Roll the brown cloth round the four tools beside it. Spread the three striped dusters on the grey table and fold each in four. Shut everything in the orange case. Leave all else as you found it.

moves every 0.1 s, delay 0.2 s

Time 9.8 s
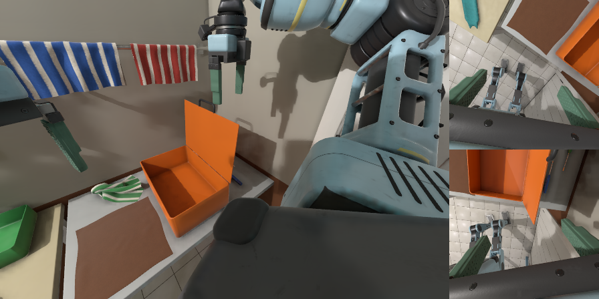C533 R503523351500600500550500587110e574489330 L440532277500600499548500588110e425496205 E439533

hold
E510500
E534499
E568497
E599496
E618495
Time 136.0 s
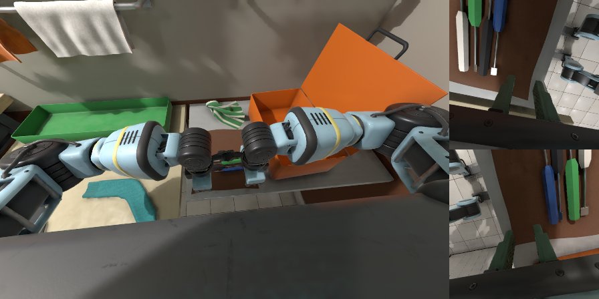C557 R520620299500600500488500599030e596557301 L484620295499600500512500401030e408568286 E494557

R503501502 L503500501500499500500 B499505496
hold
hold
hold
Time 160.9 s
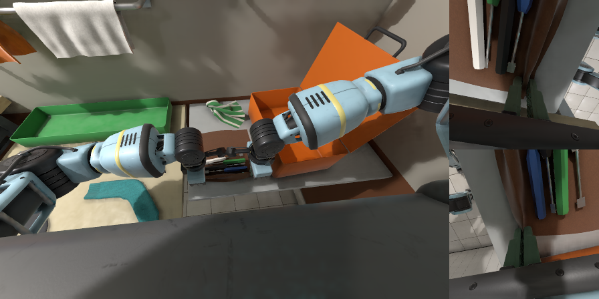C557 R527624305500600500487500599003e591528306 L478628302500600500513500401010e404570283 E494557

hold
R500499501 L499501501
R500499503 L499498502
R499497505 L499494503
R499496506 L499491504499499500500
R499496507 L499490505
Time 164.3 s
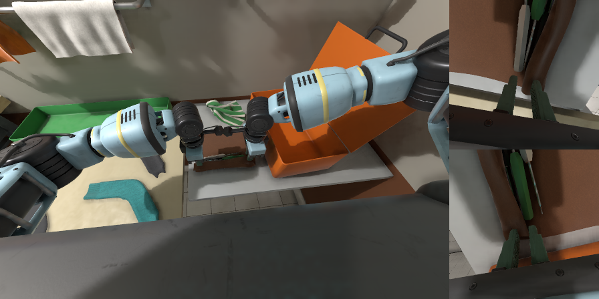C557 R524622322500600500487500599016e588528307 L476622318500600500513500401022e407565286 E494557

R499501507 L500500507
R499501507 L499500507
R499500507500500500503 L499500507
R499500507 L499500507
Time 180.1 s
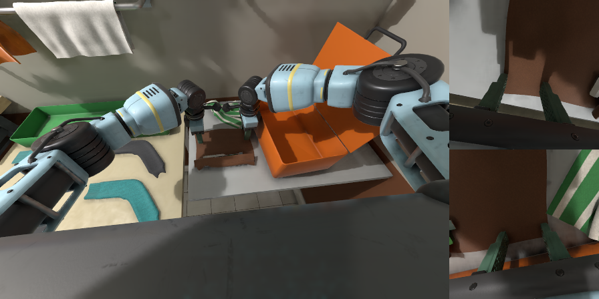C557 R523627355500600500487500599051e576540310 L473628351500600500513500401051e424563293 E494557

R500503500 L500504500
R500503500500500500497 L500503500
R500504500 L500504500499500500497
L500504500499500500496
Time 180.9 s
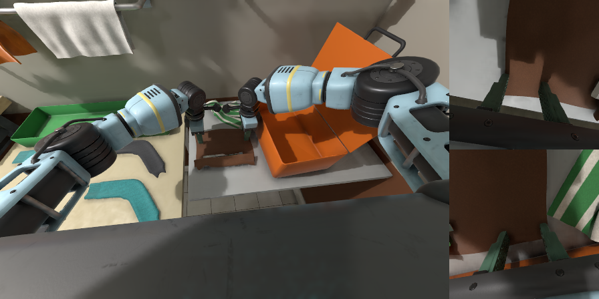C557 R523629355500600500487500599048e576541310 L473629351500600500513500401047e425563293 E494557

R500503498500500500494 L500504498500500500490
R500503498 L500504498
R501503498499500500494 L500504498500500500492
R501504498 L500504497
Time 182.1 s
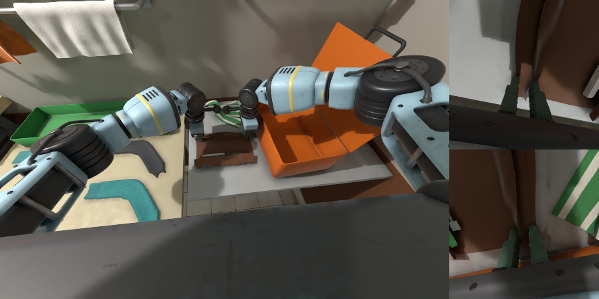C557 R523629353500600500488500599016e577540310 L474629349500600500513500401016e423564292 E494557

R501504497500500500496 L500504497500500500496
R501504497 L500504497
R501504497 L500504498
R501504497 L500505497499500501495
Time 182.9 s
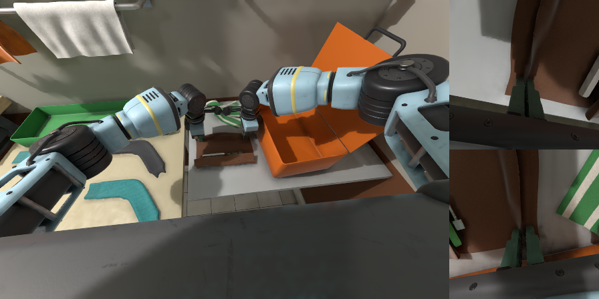C557 R523628351499600501488499599008e579540310 L474629348499600500513501401002e422564292 E494557

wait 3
R501503499
R501502498499500499500 L500502498
R501501498 L500501498499500499500
R501499498499499499500 L500499498
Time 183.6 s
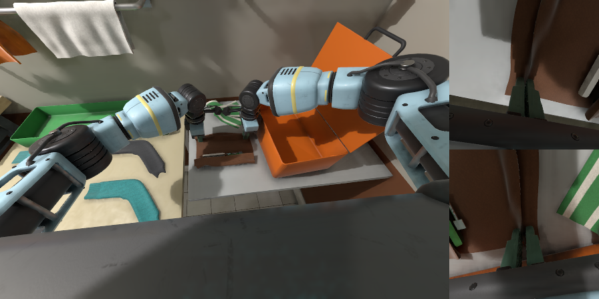C557 R523628351500600501488499599007e579540310 L474629347499600500513500401002e422564292 E494557

R501496499 L500497498
R500494498499500500495 L500494498
R500492497 L500492498
R500491497 L500491497
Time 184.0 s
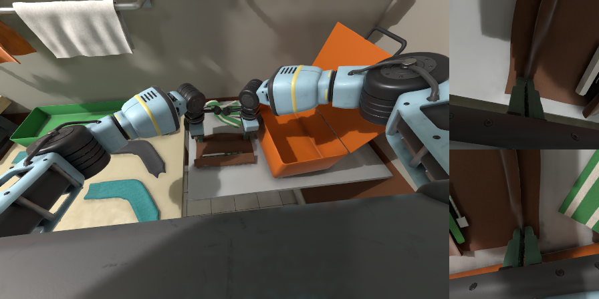C557 R524627350500600499487501599003e579539310 L474627346500600500513500401002e421564292 E494557

R499490497 L501490496
R499491496 L501490496
R499492497 L501492497
R499494498 L500495498
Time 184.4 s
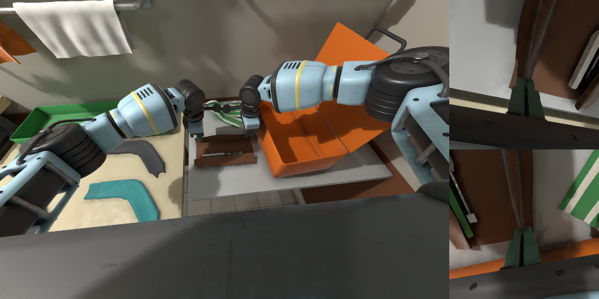C557 R523623349500600499487501599003e580536310 L474623345500600500513500401002e419562292 E494557

hold
hold
L500500500
hold
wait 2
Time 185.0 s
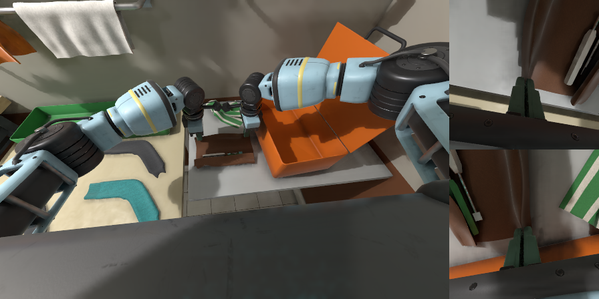C557 R523621348500600499487501599003e581535309 L474622344500600500513500401002e419562292 E494557

R500497497 L500497497
R500493494 L501493494
R500488491501500500500 L501488490
R500486488 L501486486
R501485486502500500500e509485497 L501485484501500500500
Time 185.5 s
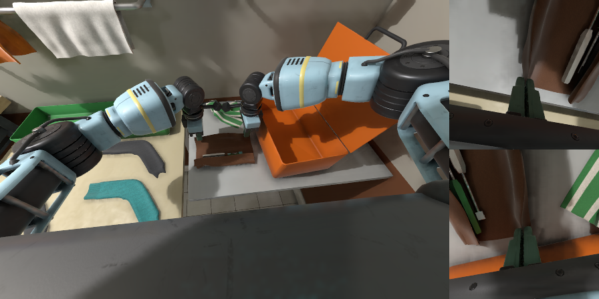C557 R523619346500600499487501599003e583533309 L474619343500600500513500401002e417561292 E494557

R501487484503500500500e511485496 L502487484502500500500
R502489483504500501500e513485495 L502489483503500501500
R502491483504500501500 L502491482504500501500
R503492483505500501500 L503491482505500501500
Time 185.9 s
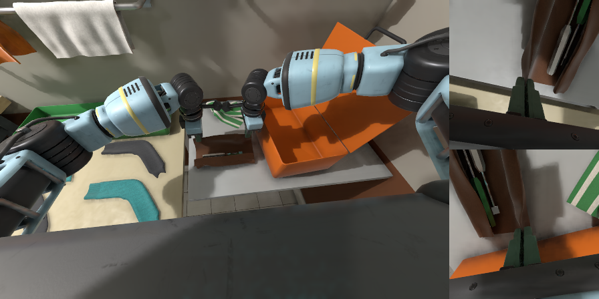C557 R523613340500600503487497599003e587527307 L475613336500600502513502401002e412560290 E494557

R502493482506500501500 L502493482505500501500
R502496482506500500500 L502497482505500501500
R502500483506500500500 L502501482506500500500e492500496
R503503484506500501500 L503503482506500500500
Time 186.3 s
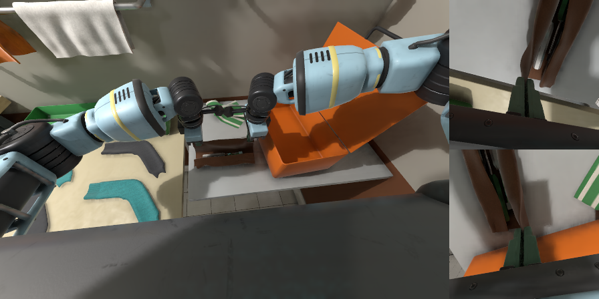C557 R524610332498599511487489599003e592523305 L476610328498599510513510401002e408560289 E494557

R502504484506499501500 L503504483505500501500
R502506485505499501500 L502506485505500501500
R502507487505500500500 L501508487505500501500
R502509489505501500500 L501509488504500501500
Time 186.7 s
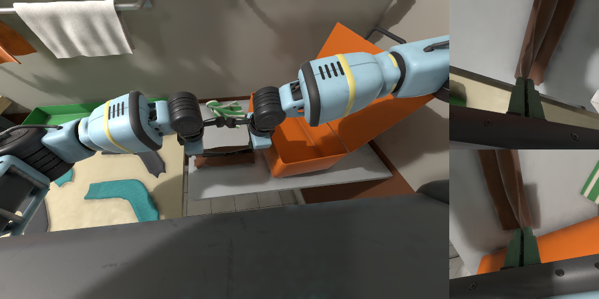C557 R525611325497598519487480597003e594523304 L477611320498598519513519403002e405561287 E494557

R501510490505500501500 L502509489504500501500
R501510490505500501500 L502509490505500500500
R501509490504500501500 L502509490505500500500
R501507491504500500500 L501508491504500501500
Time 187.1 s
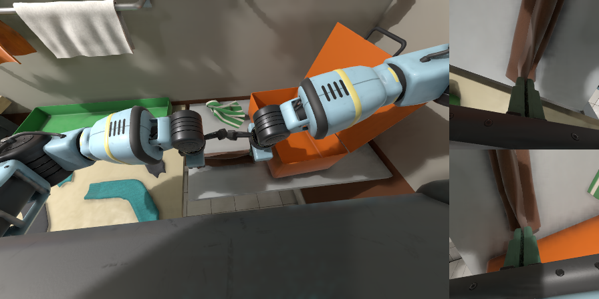C557 R526615320496596526487474596003e595525304 L478615315497597525513526404002e405564286 E494557

R501506492503500500500 L501507492503500501500
R501506492503500500500e499504501 L501506492503500500500
R501506493503500501500e498503501 L501505492503500500500
R501504494 L500504494
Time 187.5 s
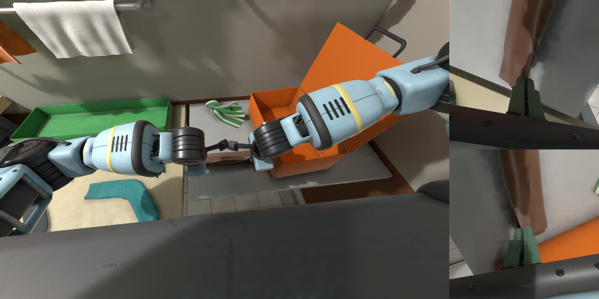C557 R527618316496595531487469594003e595528305 L478618311496595531513531406002e405566285 E494557

R501503496502500500500 L500504496501500501500
R500500498 L500501499
R500501499
hold
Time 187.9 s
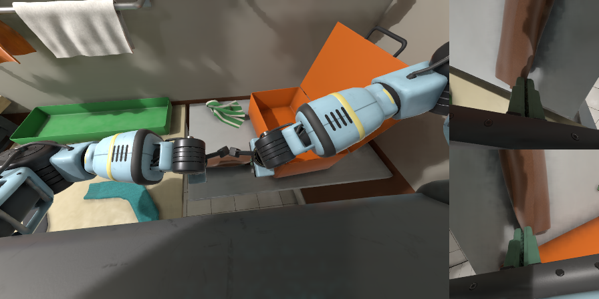C557 R527619313496594534488466593003e594529305 L479620309495594534512534407002e405568284 E494557

hold
R500501499 L500500499501500500500
R500502498501500500500 L500501498
R500503496502500500500 L500503496502500500500
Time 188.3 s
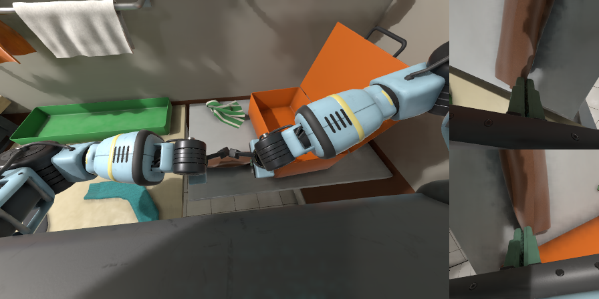C557 R527620313496594534488465593003e594529305 L479620309495594534512534407002e405568284 E494557

R500503495502500501500 L501503495503500500500
R500504495502500501500 L501503494503500500500
R501504495502500500500 L501504495502500500500
R501504495502500500500 L500505495502500500500
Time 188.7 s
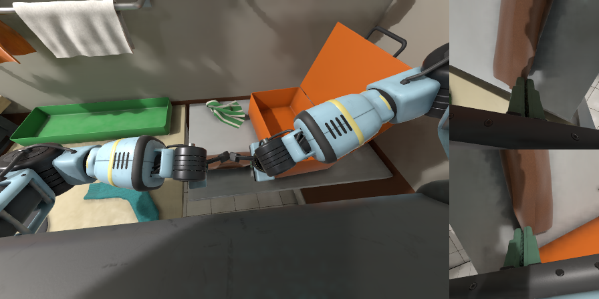C557 R527621311495593537488463592003e594531305 L479621307495593537512538408002e405569284 E494557

R500505495502500500500 L500505496
R500505495502500500500 L500505496501500501500
R501505496 L501505496501500501500
R501504497 L501504496501500500500
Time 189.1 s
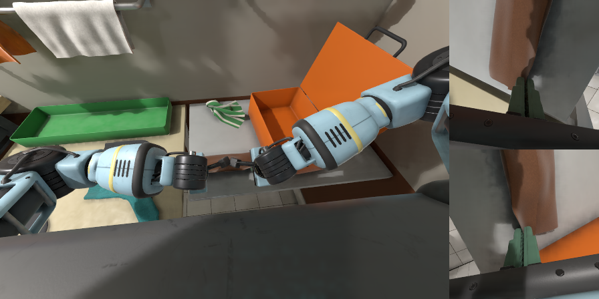C557 R527623309495592539488460591003e593533306 L479623305495592539512540409002e405571283 E494557

R501503497501500500500 L500503497
R500502498
R500501500
hold
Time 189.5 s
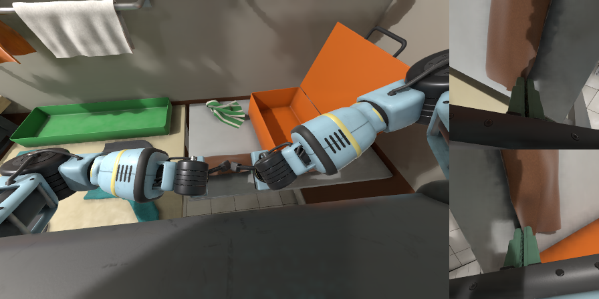C557 R528624308495591540488459591003e593535306 L479624304495591540512540409002e405572283 E494557

hold
R500499500499500500510 L500500500500500500510
R500499499499500500509 L500499499500500500509
R500498498499500500500 L501499498
R499498497499500500507 L501499498500501500508
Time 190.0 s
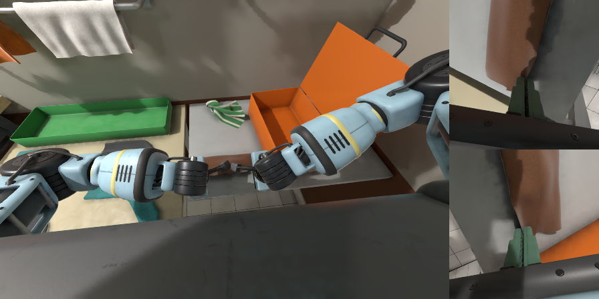C557 R528624308495592540488460591011e593535306 L479624304495592540512540409012e405572283 E494557

R499497498499500500500 L501498497
R499497497498500500512 L500498497499500500505
R499495497497500500500 L500496497498500500500
R499492497496500500500 L500493497497500500500
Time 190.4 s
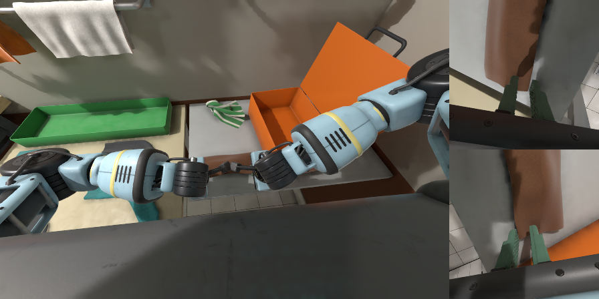C557 R527623307495592538488461591024e593534306 L479624302495592540511540409024e405572283 E494557

R498488497494500500500 L499487497495500500500e499491504
R497484498493500499506 L498483497494500499505e497488504
R497482499492500498500 L496482497493500499500
R497482500492500499508e500481497 L493481498492500499506
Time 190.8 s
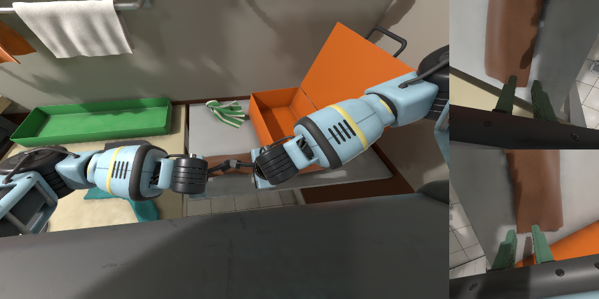C557 R527619305495595531488468594030e594529305 L479619301496594535512535407029e405568284 E494557

R497483503491500499500 L488480501491500499500
R497485506491500499509 L482479503490500499506
R496486508490500499500 L478479504489500499500
R496484509491500499508 L477478505490500499506
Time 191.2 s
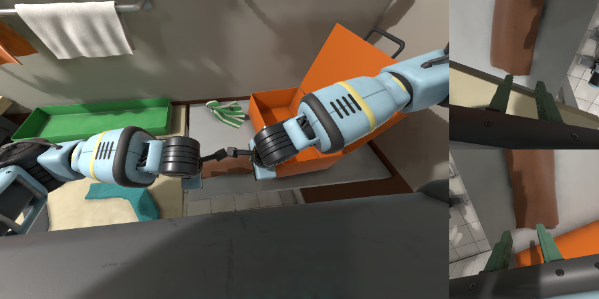C557 R525612307497598520487480597045e594523305 L475612301497597523512523403041e399563284 E494557

R496485509491500498500 L477478505490500499500
R496486508491500498505 L479479504490500499503
R497488507492500499500 L483482504492500499500
R498492504495500500500 L488488503494500499500
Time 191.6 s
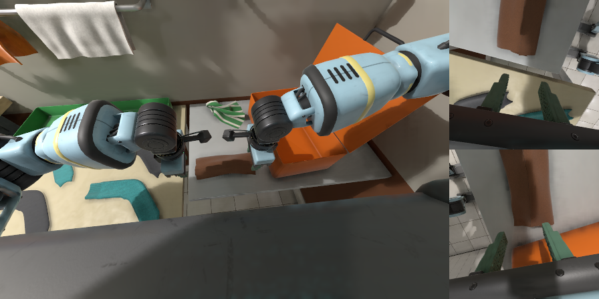C557 R523606311499600506487494599060e594520304 L465602303499600508512508401050e391557281 E494557

R499496502 L493494502
R500498501499500500500
R500500500
hold
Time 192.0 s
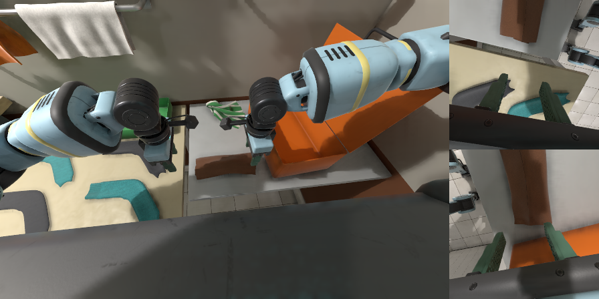C557 R523603312499600500487500599061e593519304 L461598304500600500512500401050e389555280 E494557

hold
hold
R495502501500500500506
R488505501500500500522
R478509502e477501508 L500500500
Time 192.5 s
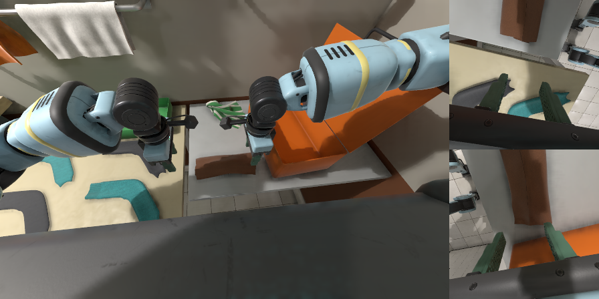C557 R522603313500600500487500599061e593520305 L461598304500600500512501401050e389555280 E494557

R471512504501500500519e469504510
R468514504
R469515503500500500508
R475518503
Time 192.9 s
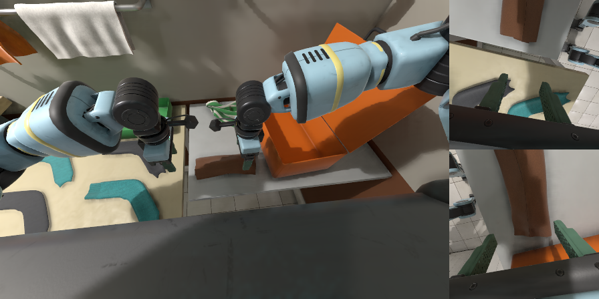C557 R513606313500600500487500599099e581522308 L461597304500600500512500401050e389555280 E494557

R483523502
R491523502
R496522501
R498520500e494508501
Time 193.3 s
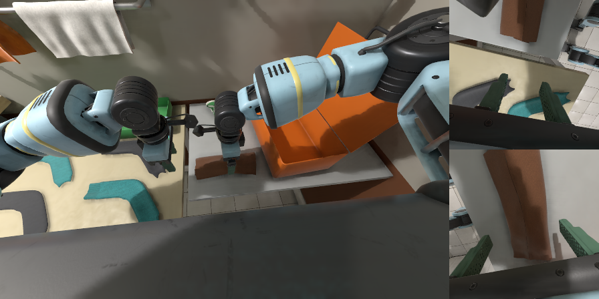C557 R503615315500600500487500599104e572528310 L461597304500600501512501401050e389555280 E494557

R499518500e494507501
R500515500
R500514500
R500509501
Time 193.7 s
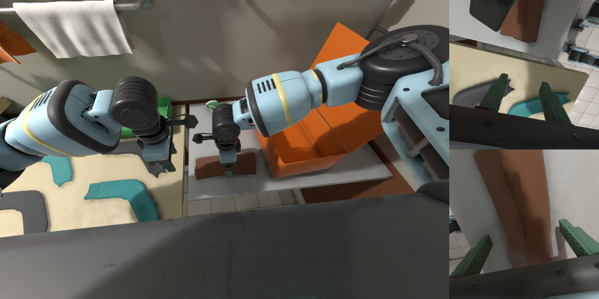C557 R502623315500600500487500599104e569532311 L461597304500600500512500401050e389555280 E494557

R501507500
R500503500
hold
hold
